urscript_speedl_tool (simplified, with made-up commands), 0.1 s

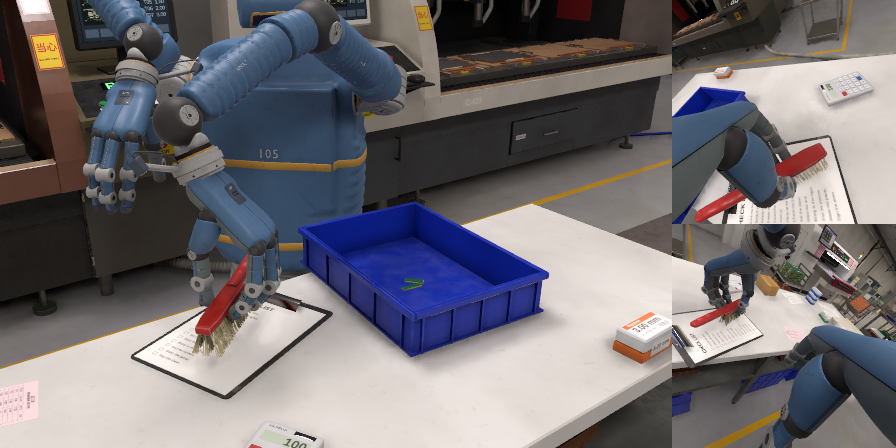R -416 478 1338, 0 100 0, -18 0 -98, 154, tips 26 -17 196, 37 167 198, 7 168 200, -22 168 194. L -199 572 1021, -23 97 -4, -95 -21 24, 32, tips 26 -46 198, 36 -103 199, 7 -103 199, -21 -101 194. Camera 676, 0 39 92, 100 1 0

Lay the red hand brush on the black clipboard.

right: speedl(in_tool([0.000, 0.000, 0.000, 0.00, 0.00, 0.00]), a=5)
right: rq_move(0)
right: set_thumb([0.000, 0.000, 0.000])
right: set_index([0.000, 0.000, 0.000])
right: set_middle([0.000, 0.000, 0.000])
right: set_ring([0.000, 0.000, 0.000])
left: speedl(in_tool([-0.006, 0.007, 0.005, 0.00, 0.00, 0.00]), a=5)
left: rq_move(227)
left: set_thumb([0.000, 0.000, 0.000])
left: set_index([0.000, 0.000, 0.000])
left: set_middle([0.000, 0.000, 0.000])
left: set_ring([0.000, 0.000, 0.000])
